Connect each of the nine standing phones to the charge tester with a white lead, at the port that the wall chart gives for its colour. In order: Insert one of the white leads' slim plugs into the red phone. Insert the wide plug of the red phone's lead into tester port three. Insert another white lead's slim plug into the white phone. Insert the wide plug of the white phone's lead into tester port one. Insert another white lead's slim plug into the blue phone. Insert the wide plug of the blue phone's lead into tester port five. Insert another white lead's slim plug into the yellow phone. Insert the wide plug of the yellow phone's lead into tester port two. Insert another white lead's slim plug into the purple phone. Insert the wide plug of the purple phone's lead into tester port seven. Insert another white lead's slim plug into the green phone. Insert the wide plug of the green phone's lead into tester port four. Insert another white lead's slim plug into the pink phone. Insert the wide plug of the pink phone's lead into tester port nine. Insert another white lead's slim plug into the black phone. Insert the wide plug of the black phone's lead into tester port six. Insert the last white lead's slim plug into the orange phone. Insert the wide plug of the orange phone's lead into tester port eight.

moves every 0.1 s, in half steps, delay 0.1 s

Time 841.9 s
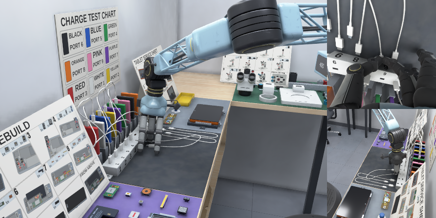C521 R488639529489599500499500400000t500491675i530600674m500510677r470601674e555523442

Rr500496502
R500500500r500498501
R501498502
R499500503i500499501
R499502503
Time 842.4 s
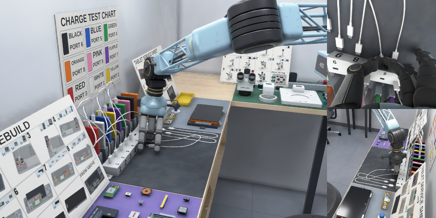C521 R488639529490599500499500400000t500491675i530596676m500510678r470595676e555523442

R501506502
R501508502
R504508502
R508508502
R513506502
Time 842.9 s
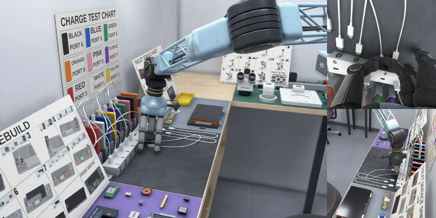C521 R488639529489599500499500400000t500492675i530595677m500510677r470595676e555523442

R515506503e503510494
R511506503e503510494
hold
hold
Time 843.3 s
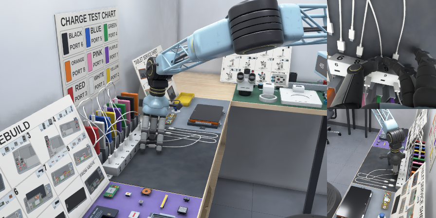C521 R490639529489599500499500400000t500492675i530595677m500510677r470595676e556523441

hold
R503502501
R503494501
R501482502
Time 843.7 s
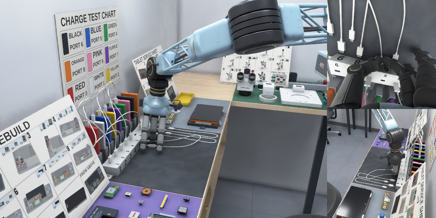C521 R490639529489599500499500400000t500492675i530595677m500510677r470595676e556523441

R501472497
R504472479500502496500
R508476461499502494500
R509478451498502492500
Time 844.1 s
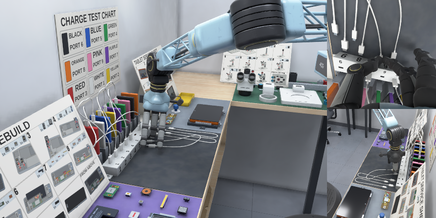C521 R491634528490600500498500400000t500492675i530595677m500510678r470595676e557520440

R511480455498502492500
R507488471
R501496490499502498500t500503500i500498500m500495499r500498501
Rt500502499i500505497m500496499r500505498
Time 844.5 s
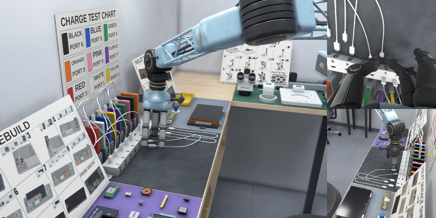C521 R493630519495600499497499400000t500492675i530595677m500510678r470595676e560516434

Rt500502499i500510495r500509495
Rt500501499i500512494m500496498r500511494
Rt500490504i500510494m500508503r500510494
Rt500465510i500513492m500535508r500512493
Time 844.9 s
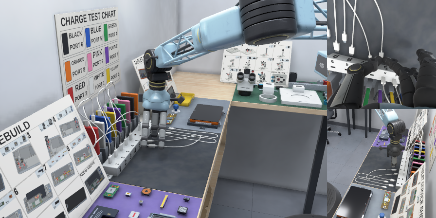C521 R493630519495600499496499400000t500491676i530603673m500510678r470602672e560516435

Rt500435506i500515490m500552507r500516489
Rt500429498i500514490m500560500r500516488
Rt500449494i500511491m500551493
Rt500468491m500534492r500506495
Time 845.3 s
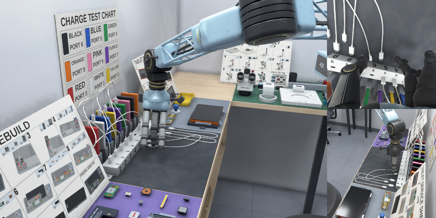C521 R493630519495600499496498400095t500440685i530618662m500557686r470618662e560516435

Rt500486495
Rt500491496m500506497
Rt500497498m500500499
Rt500502499m500495500
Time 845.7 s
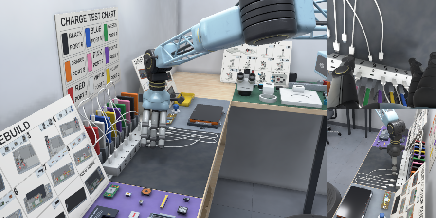C521 R493630519495600499496498400152t500410677i530625657m500590679r470624657e560516435

Rt500507499m500492500
Rt500509499m500490499
Rt500510499m500490499
Rt500509499m500490499
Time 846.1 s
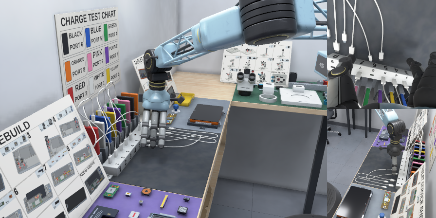C521 R493630519495600499496498400143t500416676i530625657m500582679r470625657e560516435

Rt500508500m500490500
Rt500506500m500489500
Rt500506500m500489500
Rt500507500m500488500
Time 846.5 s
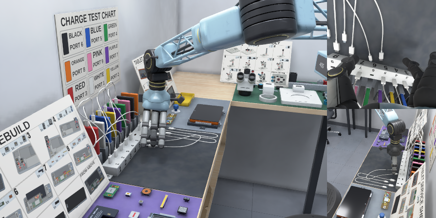C521 R493630519495600499496498400120t500425676i530625657m500569678r470625657e560516435

Rt500508499m500488500
Rt500508499m500488500
Rt500508500m500488501
Rt500508500m500488496
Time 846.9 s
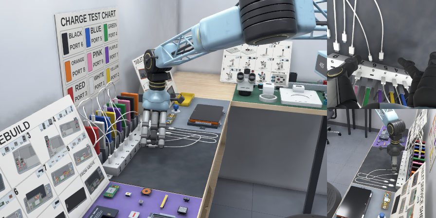C521 R493630519495600499496498400098t500434676i530625657m500555678r470625657e560516435

Rt500509500m500488490
Rt500510500m500489485
Rt500510500m500490486
Rt500510499m500491491
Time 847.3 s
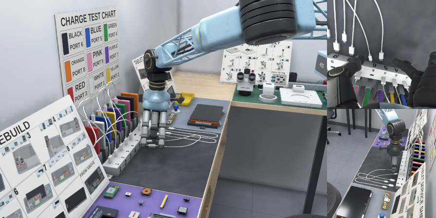C521 R493630519495600499496498400073t500443676i530625657m500539669r470625657e560516435

Rt500510494m500490496
Rt500511489m500490499
Rt500511485m500495500
Rt500510487m500496500
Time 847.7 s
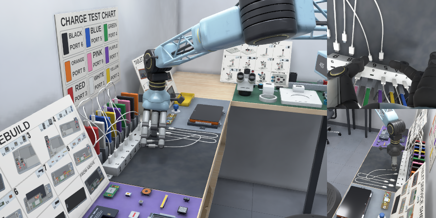C521 R493630519495600499496498400049t500455671i530625657m500527660r470625657e560516435

Rt500510492m500498500
Rt500508496
Rt500507499
Rt500505500
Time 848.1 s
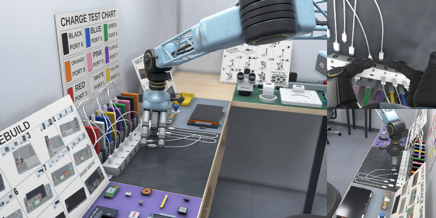C521 R493630519495600499496498400033t500468657i530625657m500524660r470625657e560516435

Rt500502501
Rt500503499i500498502m500496498r500498502
Rt500501500i500501500m500499500r500501500
hold
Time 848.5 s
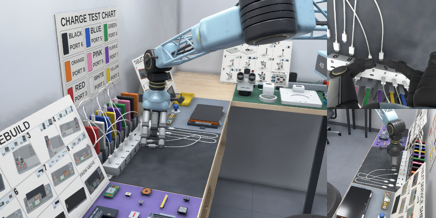C521 R493630519495600499496498400028t500472658i530625657m500523660r470624657e560516435

Rt500503500i500498502m500496499r500497502
R500502500t500502500i500499500m500501500r500499500
R499508498r500502498
R497516495i500502498m500503501r500503497
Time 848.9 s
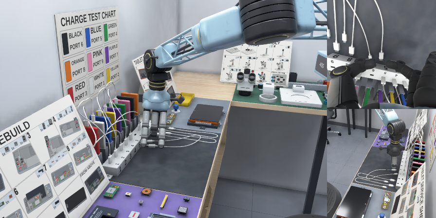C521 R493630519495600499496498400023t500474658i530623659m500520659r470620661e560516435

R495520496i500505496r500503497e499522498
R495520496i500505496r500505496e499522498
R495520496r500505496
R495520496
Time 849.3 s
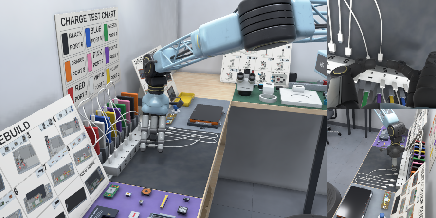C521 R492634518495600499496499400025t500475658i530624658m500523660r470619662e560520435

Rr500504497
R500504500
hold
R500500500
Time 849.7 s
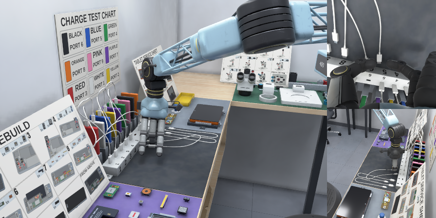C521 R491637517495600499496498400025t500475657i530624658m500523660r470625657e560522435

hold
hold
hold
R498514501
R497526502
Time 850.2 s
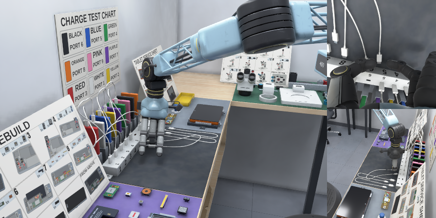C521 R491637517495600499496498400025t500475657i530623658m500523660r470624658e560522435

R498530501
R500522500
R500514500
R500508500
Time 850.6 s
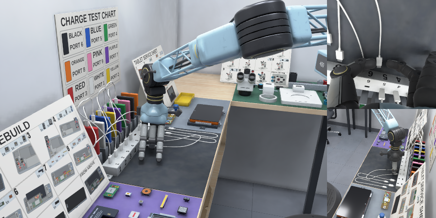C521 R491643517495600499496498400025t500475657i530623658m500523660r470624658e559525436

R498504492
R495500480
R494500473
R496502477
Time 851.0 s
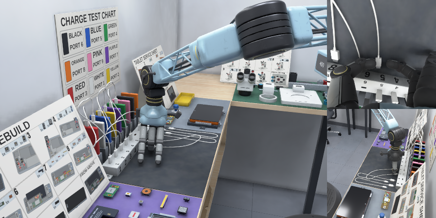C521 R490643515495600499497498400025t500475657i530623658m500523660r470624658e559525435

R497502486
hold
hold
hold
R503490505
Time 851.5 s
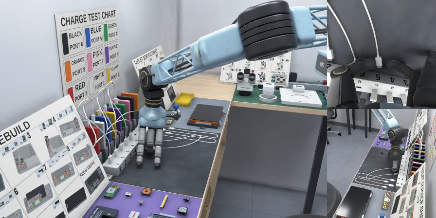C521 R489644512495600499496499400025t500475657i530623658m500523660r470624658e560525433

R503480510t500502500i500500499m500496499r500499500
R506472515t500501500i500501499m500499500r500501499
R507470521t500502500m500497499r500501499e499484503
R503478537498502501500t500504498i500500499m500494497r500500499e487494521
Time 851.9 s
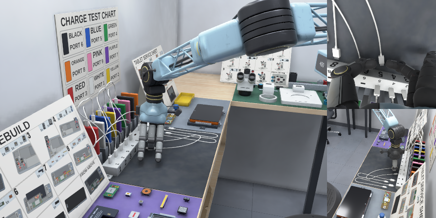C521 R490639514495600499497498400022t500476657i530621660m500521660r470621660e560523434

R497490552496506500500t500500501i500503497m500499500r500503497
R493496561496508500500t500500501i500504496m500502501r500505496
R494498559496508500500i500505496r500503497
R496496534i500505496m500502501r500505496
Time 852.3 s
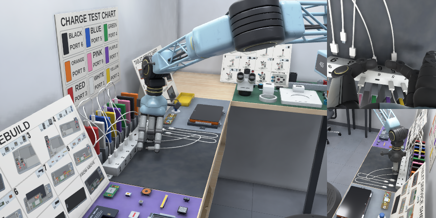C521 R490637526494600496492496400020t500477658i530620661m500520659r470622659e556521441

R500498512i500505496r500502498
R502500499500500500500i500502498
hold
hold
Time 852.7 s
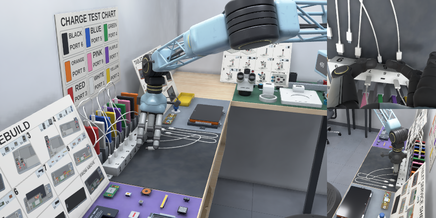C521 R490637528494600495491495401021t500477658i530624657m500521660r470625657e554521445

hold
hold
R498512504
R495526507502502499500
R497530506
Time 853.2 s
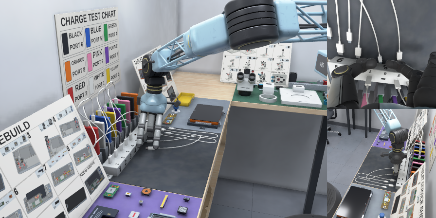C521 R489638529494600495491495401021t500477658i530625657m500521660r470625657e554522445

R498524501
R500516500
R501510502
R501506502
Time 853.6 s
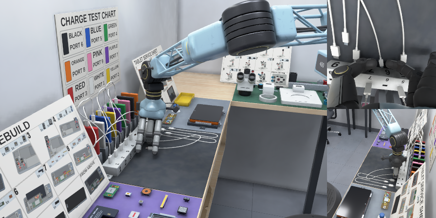C521 R489643529495600496490496401021t500477658i530625657m500521660r470625657e553525447

R500504500
hold
hold
hold
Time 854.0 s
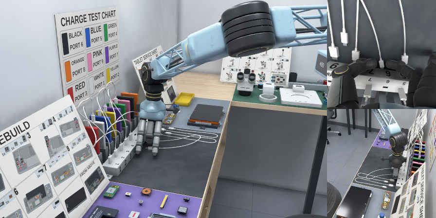C521 R489644529495600496490496401021t500477658i530625657m500521660r470625657e553526447

Rt500504500m500497500
Rt500505500m500495500
Rt500505500
Rt500504500m500495500
Rt500503500m500495500
Rt500503500m500495500
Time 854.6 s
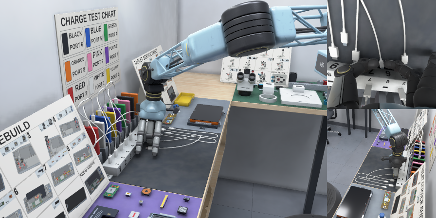C521 R489644529495600496490496401011t500481658i530625657m500516660r470625657e553526447

Rt500504500m500495500
Rt500500499m500499499
Rt500501498i500498502m500497498r500498502
Rt500502498i500494505m500495497r500493506
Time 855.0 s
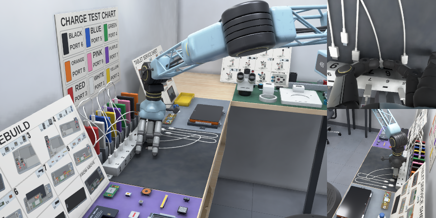C521 R489644529495600496490496401007t500483659i530625657m500513661r470625657e553526447

Ri500493506
Ri500494505r500492506
Rt500503499i500493505r500493505
Ri500494504r500493505
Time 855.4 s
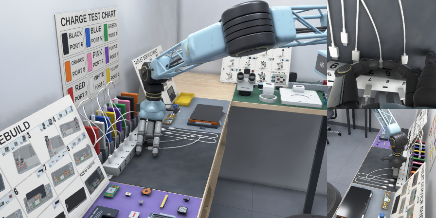C521 R489644529495600496490496401006t500483658i530618662m500512660r470618663e553526447

Ri500495504r500493505
Ri500494504
hold
Ri500498501m500495498r500498501
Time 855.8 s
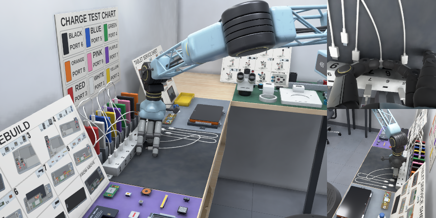C521 R489644529495600496490496401005t500484658i530614666m500512660r470610668e553526447

Ri500496502r500498501
Ri500495503m500495498r500497502
R501498502t500504498i500492505m500494497r500495503
R501496502i500492505m500493497r500493504e503504494
R501492502t500505497i500492505m500492496r500493504e506500490
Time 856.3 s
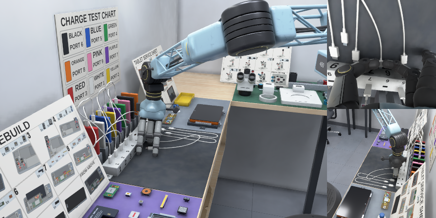C521 R489643529495600496490495401005t500484658i530609668m500512660r470607670e553525447

R500488500i500492505r500493504e503498494
R500482500i500492505r500493504
R500480500t500505498i500493504
R500478500
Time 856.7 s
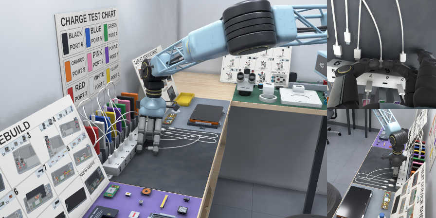C521 R489641529495600496490496401005t500484658i530601674m500512660r470599675e553525446

R500478500
R500482500
R500490500
hold
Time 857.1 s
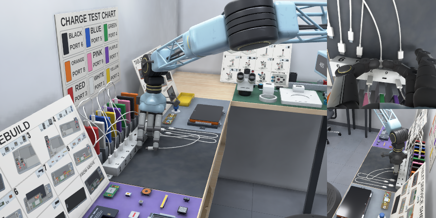C521 R489636529495600496490496401005t500484658i530598675m500511660r470597676e554522445

hold
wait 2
R505490497
R512480493
R514472488
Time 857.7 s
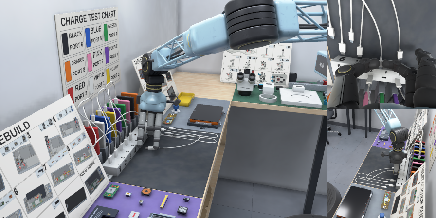C521 R490635529495600496490496401005t500484658i530598676m500511660r470597676e554521445

R511470487
R508480493
hold
hold
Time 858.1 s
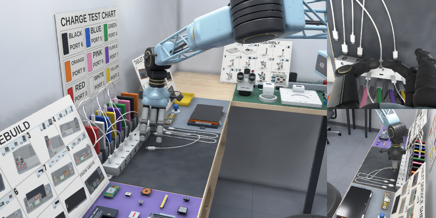C521 R492630527494600496490496401005t500484658i530598676m500511660r470597676e556517442

hold
R502502495499506514500
R502502492496512530500e516482475
R504502486496514537500
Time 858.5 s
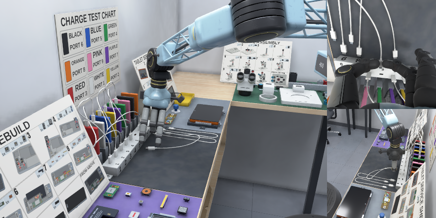C521 R492631526488599496487494401004t500484658i530598676m500511660r470597676e556516441

R502502483496514537500
R499504482497514536500
R493504483497514536500
R485504490497514539500e514520476
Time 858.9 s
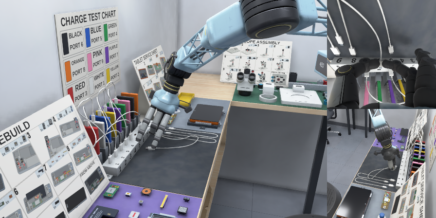C521 R491631523462592496480487403004t500484658i530598676m500511660r470597676e560512435

R481506499497512536500e511532478
R488504519498508522500e497528499
R494504533
R498504538499500503500
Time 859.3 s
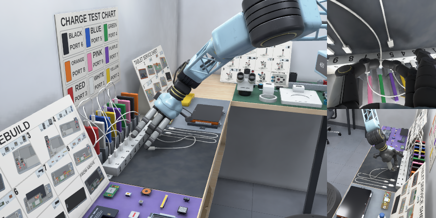C521 R488632524444583498475481405004t500484658i530598676m500511660r470597676e562516432

R502504531
R503516517
R501528506
R500522500
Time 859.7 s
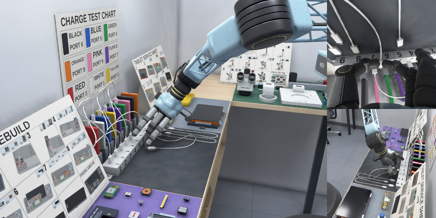C521 R488635530444583497476480405004t500484658i530598676m500511660r470597676e559519437

hold
hold
hold
hold
R500500500
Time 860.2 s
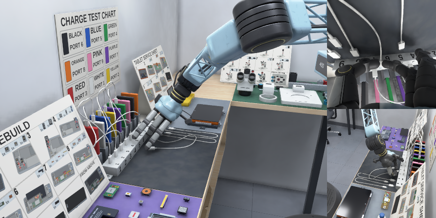C521 R488636530444583497476480405004t500484658i530598676m500511660r470597676e558521437

hold
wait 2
Rt500506496i500499500m500494497r500499500
hold
R500502500
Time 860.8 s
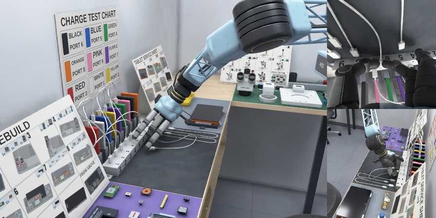C521 R488637530444583497476480405004t500484658i530597676m500511660r470597676e558521437

R496506500t500505497i500498501r500499500
R496508500
hold
hold
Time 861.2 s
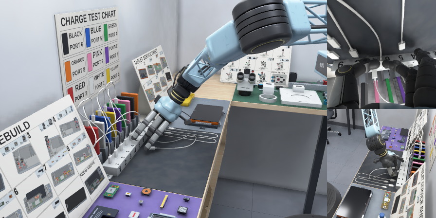C521 R487638530444582497476480405004t500484658i530595676m500512660r470595676e558521438

hold
Rt500503499m500496498
Rt500501500m500499500
Rt500499500m500501500
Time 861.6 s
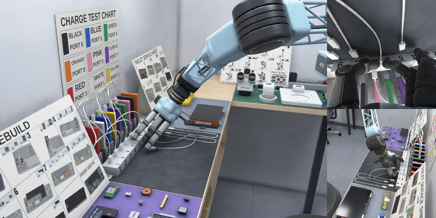C521 R487638530444582497476480405004t500484658i530595677m500512660r470595676e558522438

hold
Rt500498500m500502500
Rt500498500m500502500
Rt500495500m500505500
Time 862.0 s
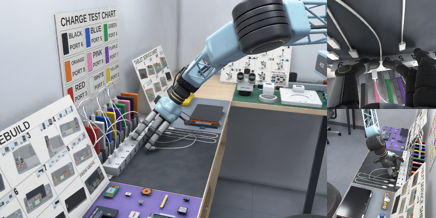C521 R487638530444583497476480405006t500483658i530595677m500513660r470595676e558522438

Rt500492500i500515492m500508500r500514493
Rt500494500i500517491m500508500r500520489
Ri500517490r500522487
Ri500515490r500516489
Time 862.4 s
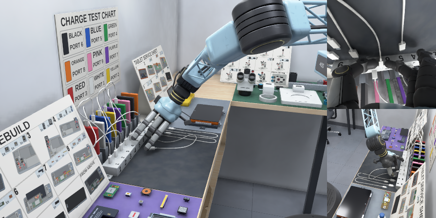C521 R487638530444583497476480405019t500477658i530605671m500520660r470606671e558522438

Ri500512491r500511491
Ri500511491
Rr500504496
Rr500505496
